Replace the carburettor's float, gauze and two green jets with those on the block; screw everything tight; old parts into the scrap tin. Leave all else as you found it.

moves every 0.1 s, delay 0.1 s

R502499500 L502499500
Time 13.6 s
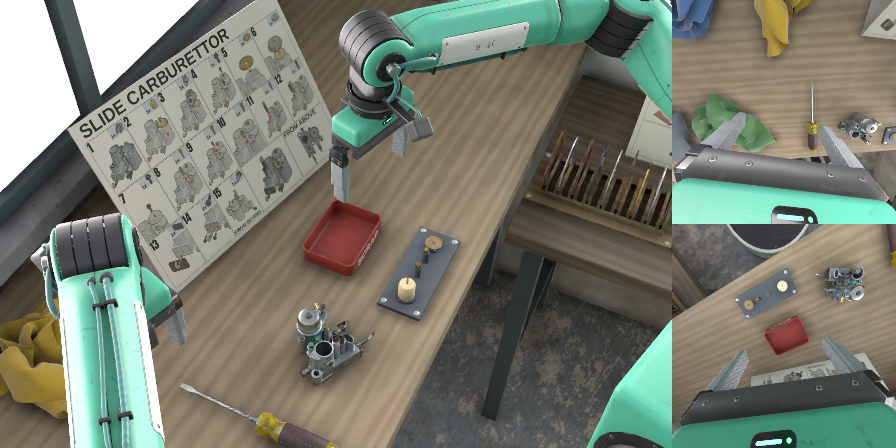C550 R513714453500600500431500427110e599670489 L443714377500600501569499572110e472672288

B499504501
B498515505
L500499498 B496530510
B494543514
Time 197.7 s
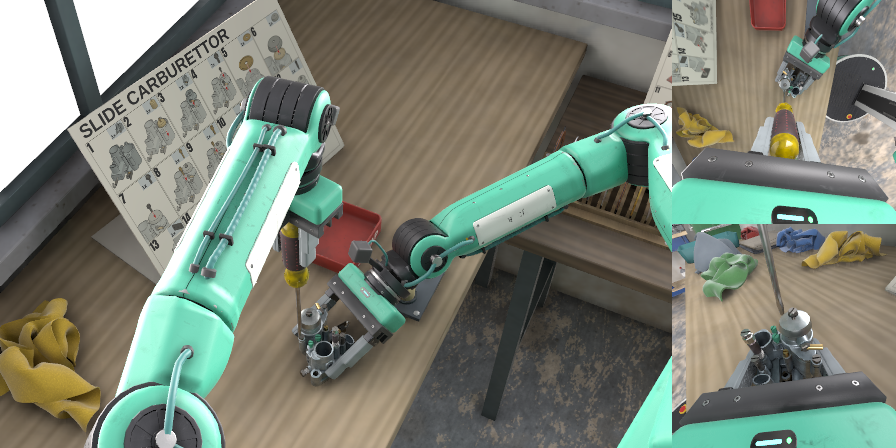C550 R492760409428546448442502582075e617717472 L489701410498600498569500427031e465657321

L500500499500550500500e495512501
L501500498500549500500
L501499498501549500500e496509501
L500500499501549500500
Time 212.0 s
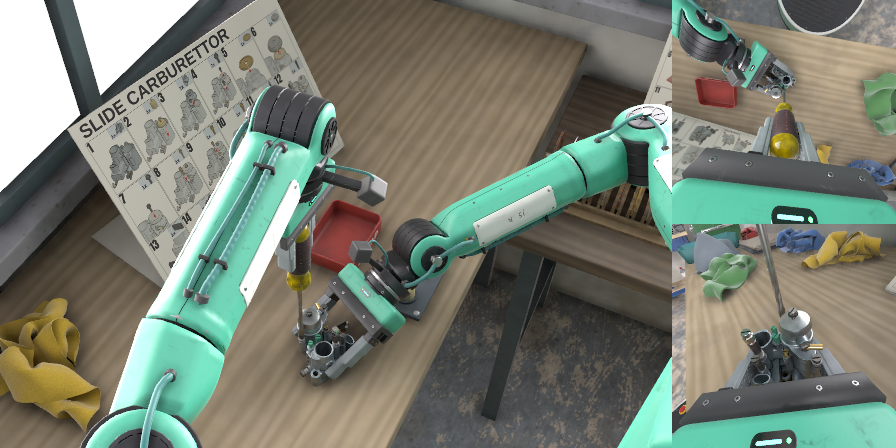C550 R492760409428546448442501582075e617717472 L489702410497600502470501405031e462664322

L500499498500446500500
L501499498500447500500e505490501
L501499498500447500500
L501499498500447500500e505490501
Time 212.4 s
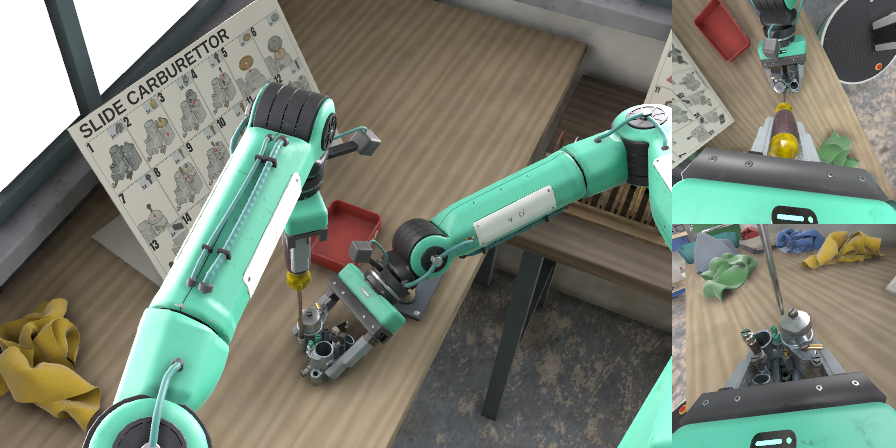C550 R492760409428546448442501582075e617717472 L489702410497600499548500412031e464660322

L500499498500446500500
L501499498500446500500e505490500
L501499498500446500500
L501499498500447500500e505490498
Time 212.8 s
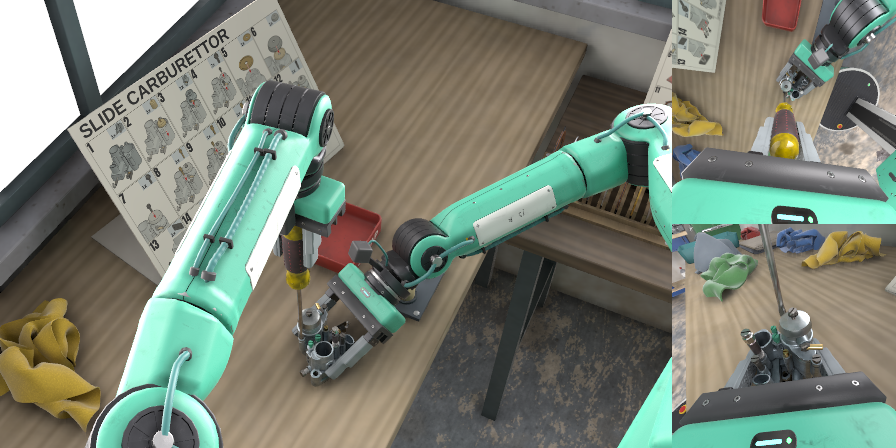C550 R492760409428546448442501582075e617717472 L489702410499600497597500474031e466655321

L500498498500451500500
L501495498500472500500
L500493498499499500500
L500494499500526500500e500503504
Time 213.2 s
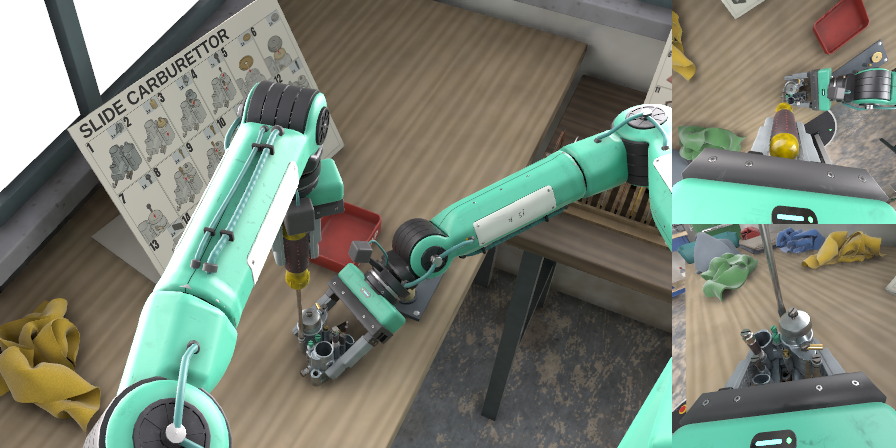C550 R492760409428546448442501582075e617717472 L489701410501600497596500527031e467652321

L500497499500543500500e498508504
L500499498500551500500
L499499498500552500500e495513503
L499499498500552500500
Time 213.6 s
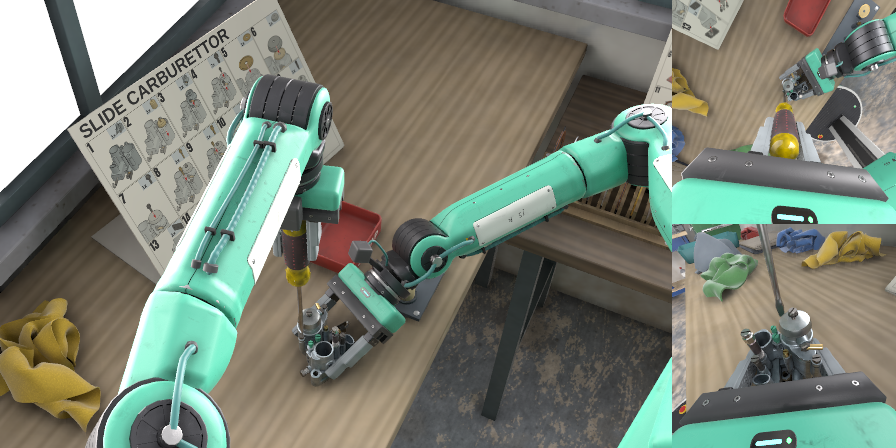C550 R492760409428546448442501582075e617717472 L489701410499600497593500464031e465656322

L500498499500552500500e496511502
L500499499500552500500
L500499499501553500500e496510501
L501500499500553500500
